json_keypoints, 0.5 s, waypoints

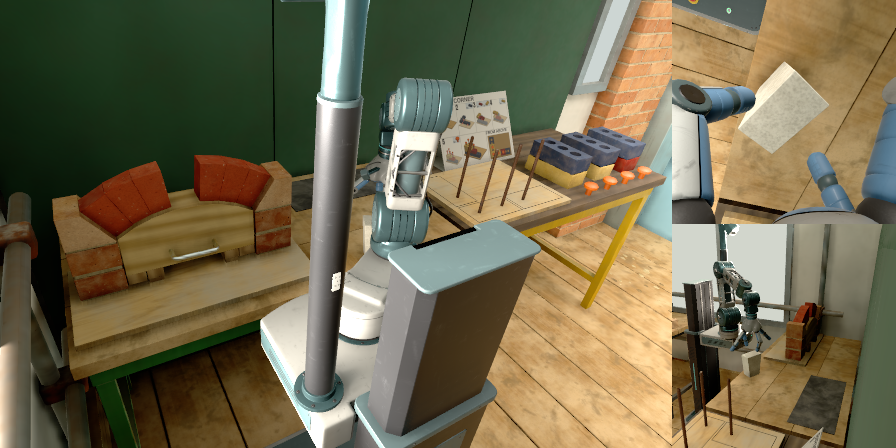R 353 -254 153, 1 0 -100, 89 -45 0, 76, tips 0 -48 157, 124 0 138, 0 47 157, -124 0 138. Base. Camera -483 424 783, 71 -45 -55, -50 -86 7
{"arm": {"points": [352.6, -253.8, 272.7, 310.6, -231.9, 152.5, 396.0, -275.2, 152.9], "thumb": [0.0, -47.5, 157.4], "index": [123.7, 0.0, 138.5], "middle": [0.0, 47.2, 157.4], "ring": [-123.9, 0.0, 138.3]}, "base": [0.0, 0.0, 0.000]}

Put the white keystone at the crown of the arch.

{"arm": {"points": [352.2, -257.4, 256.3, 309.9, -235.8, 136.1, 395.6, -278.7, 136.5], "thumb": [0.0, -47.0, 157.4], "index": [123.7, 0.0, 139.0], "middle": [0.0, 47.3, 157.3], "ring": [-123.8, 0.0, 138.7]}, "base": [-0.1, 0.0, 0.000]}
